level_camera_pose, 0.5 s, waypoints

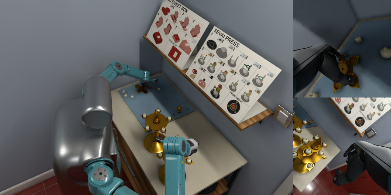R 165 929 567, 0 100 0, 77 0 63, 31, tips 16 15 107, 16 78 107, 6 43 74. L -27 1318 1434, 0 100 0, 19 0 -98, 49, tips 15 -3 125, 15 -91 126, 6 -44 75. Base. Camera 1347, 0 71 71, 100 1 0
R541732392500600500577500563031t500500500i500500500m500500500 L493829609500600500519500402049t500500500i500500500m500500500 B500500500

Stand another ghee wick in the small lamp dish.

R541732392500600500578500563030 L493830606500600500519500402049i500500499 B500501500
